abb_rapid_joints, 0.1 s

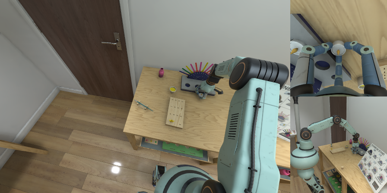R joints 8 60 72 1 44 -128, 608 -93 22, 1 0 -100, -49 87 -1, 32, tips 0 -25 146, 21 12 146, -20 12 146. Torso joints 317. Base. Head 12 57. Camera 37 225 756, 53 11 -84, 21 -98 0
MoveAbsJ [8.5,59.7,71.7,0.8,43.9,-128.1], vmax, fine, tool0;
g_MoveTo 32.5;
Set_thumb [0.0,-25.0,146.0];
Set_index [21.1,11.6,146.0];
Set_middle [-20.1,12.4,146.3];
Set_torso [317.0];
Set_base [0.0,0.0,0.0];
Set_head [12.1,57.0];

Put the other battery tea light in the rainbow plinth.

MoveAbsJ [8.5,59.6,71.7,0.8,44.0,-128.1], vmax, fine, tool0;
g_MoveTo 18.0;
Set_thumb [0.0,-17.6,143.2];
Set_index [12.8,6.7,142.1];
Set_middle [-11.3,6.4,142.4];
Set_base [0.2,-0.2,0.0];
Set_head [12.0,56.9];
